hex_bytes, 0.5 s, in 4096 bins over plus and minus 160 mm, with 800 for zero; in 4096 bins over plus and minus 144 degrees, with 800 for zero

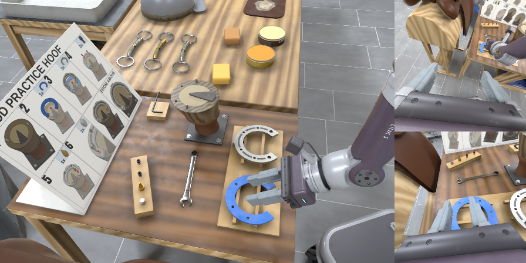R 92 605 374, -82 56 14, 15 -2 99, 38. L 390 402 158, -74 67 7, 9 0 100, 94. Base. Camera 699, -4 74 67, 100 5 0

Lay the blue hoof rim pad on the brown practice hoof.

60765C9348068007FB998800800800800800800000800800800
